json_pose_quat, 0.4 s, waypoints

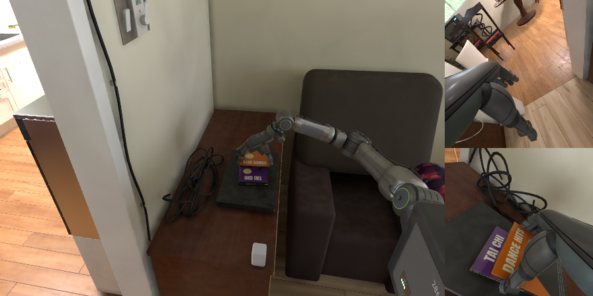R 617 -633 869, 4 3 -100, 100 7 4, 114, tips 18 -19 144, 25 129 146, 5 129 147, -15 129 143, -33 122 123. L 729 265 804, 0 0 -100, -100 0 0, 114, tips 18 13 147, 25 -124 148, 5 -125 149, -15 -125 145, -33 -123 122. Camera 516 510 1719, 18 -81 -56, -98 -20 -3
{"right": {"position": [0.617, -0.633, 0.869], "rotation": [0.003, 0.681, 0.732, 0.026], "gripper": 0.114, "thumb": [0.018, -0.019, 0.144], "index": [0.025, 0.129, 0.146], "middle": [0.005, 0.129, 0.147], "ring": [-0.015, 0.129, 0.143], "little": [-0.033, 0.122, 0.123]}, "left": {"position": [0.729, 0.265, 0.804], "rotation": [0.000, -0.707, 0.707, 0.002], "gripper": 0.114, "thumb": [0.018, 0.013, 0.147], "index": [0.025, -0.124, 0.148], "middle": [0.005, -0.125, 0.149], "ring": [-0.015, -0.125, 0.145], "little": [-0.033, -0.123, 0.122]}}

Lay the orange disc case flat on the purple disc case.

{"right": {"position": [0.623, -0.602, 0.829], "rotation": [0.000, 0.666, 0.745, 0.029], "thumb": [0.014, 0.000, 0.146], "index": [0.024, 0.107, 0.151], "middle": [0.006, 0.120, 0.148], "ring": [-0.014, 0.121, 0.146]}, "left": {"position": [0.728, 0.265, 0.804], "rotation": [0.000, -0.707, 0.707, 0.001]}}
